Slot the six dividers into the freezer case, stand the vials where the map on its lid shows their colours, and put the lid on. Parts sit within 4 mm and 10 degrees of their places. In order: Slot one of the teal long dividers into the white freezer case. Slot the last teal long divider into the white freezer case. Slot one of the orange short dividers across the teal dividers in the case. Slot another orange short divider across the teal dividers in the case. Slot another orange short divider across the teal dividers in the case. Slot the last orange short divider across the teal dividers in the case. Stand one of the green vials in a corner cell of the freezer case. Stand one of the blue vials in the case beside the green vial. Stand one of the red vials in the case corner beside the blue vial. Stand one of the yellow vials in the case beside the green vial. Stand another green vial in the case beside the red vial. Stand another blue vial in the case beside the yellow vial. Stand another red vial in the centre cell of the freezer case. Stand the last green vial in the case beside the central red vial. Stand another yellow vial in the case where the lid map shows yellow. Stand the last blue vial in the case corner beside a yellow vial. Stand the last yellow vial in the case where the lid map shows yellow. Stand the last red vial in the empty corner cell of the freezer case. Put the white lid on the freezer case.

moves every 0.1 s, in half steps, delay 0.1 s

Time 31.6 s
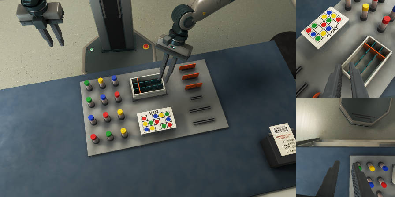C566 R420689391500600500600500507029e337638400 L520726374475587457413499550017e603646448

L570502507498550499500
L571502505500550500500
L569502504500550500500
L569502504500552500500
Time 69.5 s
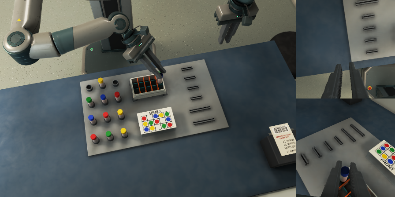C566 R518723378560570462445501416019e395679381 L576699403500600500402500479017e614652476

R498532504
R496516503
hold
hold
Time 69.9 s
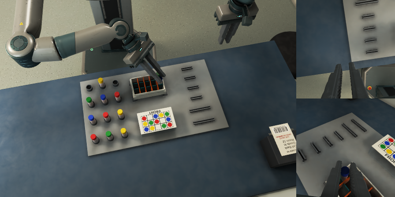C566 R518730378560570462445501416019e395683381 L576699402500600500402500479017e614652476

hold
R499498502
hold
hold
R499498502
hold
R499498502
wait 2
R499498502500500500510
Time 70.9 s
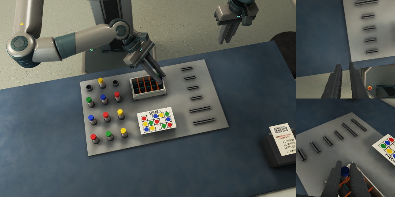C566 R518730378560570462445501416019e395684381 L576699403500600500402500479017e614652476

R499498502500500500509
hold
hold
R496480500
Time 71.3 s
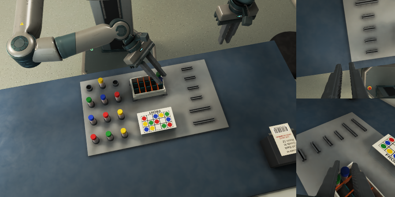C566 R518730378560570462445501416028e395684381 L576699403500600500402500479017e614652476

R494452499
R475430492
R444428482e444448496
R414444471e410458499
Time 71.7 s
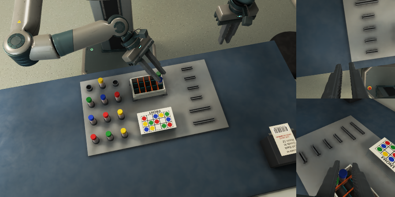C566 R516723377560570462445501416028e394680381 L577699402500600500402500479017e614652476

R392470462499500502500e389474505
R381490457e375488512
R377502457e372498519
R375506456e368500526
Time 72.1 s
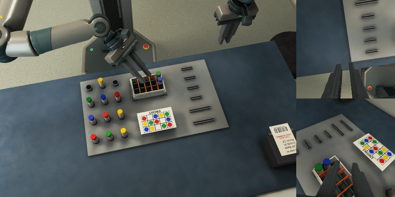C566 R500718371560570462445501416028e378675381 L576699402500600500402500479017e614651476

R375508456e369502533
R385518459499500502500e386508535
R399534465e401522535
R427544477e432526527
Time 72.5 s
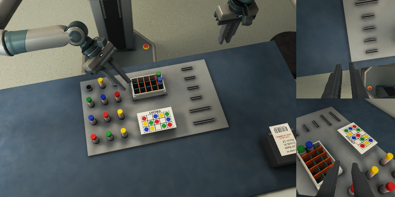C566 R481721363560571461445500416028e358675386 L576699403500600500402500479017e614651476

R456542486
R480538495
R492536498
R497532501
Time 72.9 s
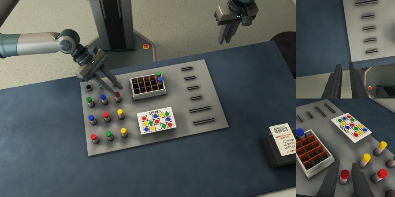C566 R474727361559571461446500416028e349679389 L576699403500600501402500479017e614652476

R497520501
hold
hold
hold
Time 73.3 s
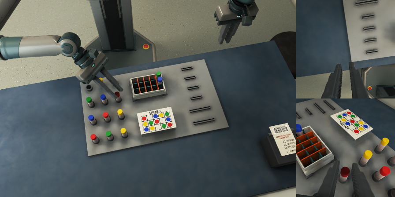C566 R473731360559571461445500416028e349682390 L576699402500600500402500479017e614652476

hold
R499498502498500499472
hold
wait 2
R497482501
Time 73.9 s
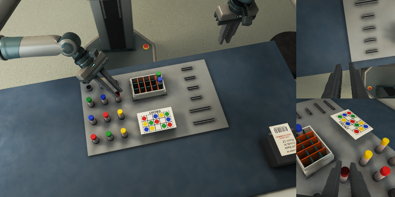C566 R474731361559571461445499416019e349682390 L576699403500600500402500479017e614652476

R499450502
R515422505e519442487
R542408513
R575420520
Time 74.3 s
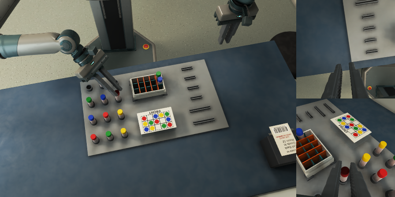C566 R474725360559570461445500416019e349679389 L576699402500600501402500479017e614652476

R601442526
R619464530e626476462
R627478531e634484468
R629484532500500500500e638488475
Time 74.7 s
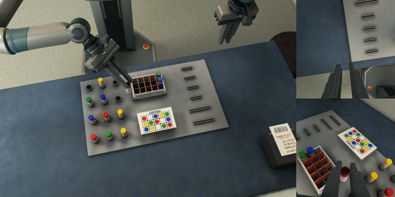C566 R488715364559571461445499416019e364671384 L577699403500600500402500479017e614652476

R629490532e639496482
R622500531e631500489
R608516529
R578530522
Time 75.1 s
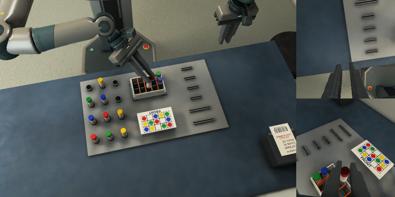C566 R509714369559571461445500416019e386669380 L576699402500600501402500479017e614652476

R546532515
R518524509
hold
R499506502
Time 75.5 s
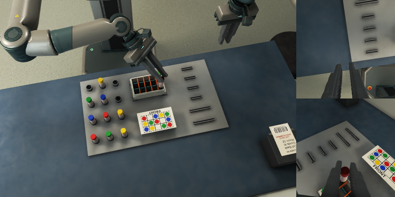C566 R519718371559571461445499416019e396673381 L577699402500600501402500479017e614652476

hold
R499500502
hold
hold
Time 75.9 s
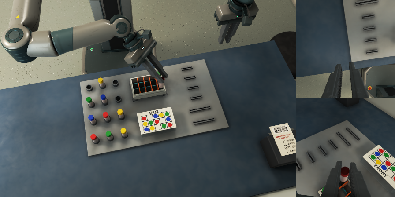C566 R519719371559571461445500416019e396674381 L576699403500600500402500479017e614652476

R496500503501500498500
R496508503502500496500
R497528501
R497548501
R497556501
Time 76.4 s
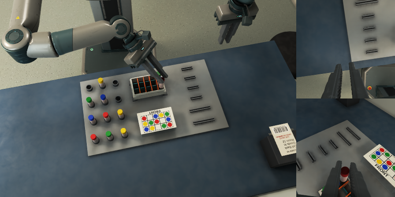C566 R519721371560570462446501416019e395676381 L576699403500600500402500479017e614652476

R497550501
R499532502
hold
hold
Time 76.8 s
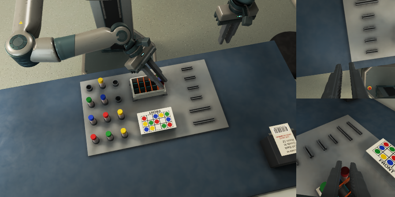C566 R519729371560570462445501416019e395682381 L576699402500600501402500479017e614652476

hold
R496498503
hold
R496498503500500500510
R497498501500500500509
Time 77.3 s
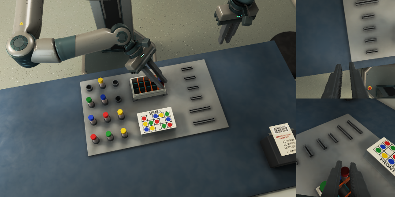C566 R519730371560570462445501416019e395683381 L576699403500600500402500479017e614652476

hold
hold
R497480501e501482498
R494448499e495456496
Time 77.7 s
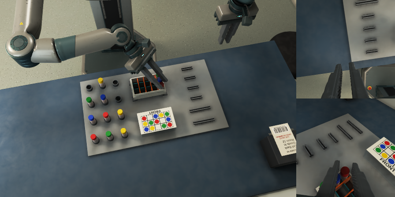C566 R519730371560570462446501416028e395683381 L576699403500600500402500479017e614652476

R476428486
R447426466
R419446446
R401472433
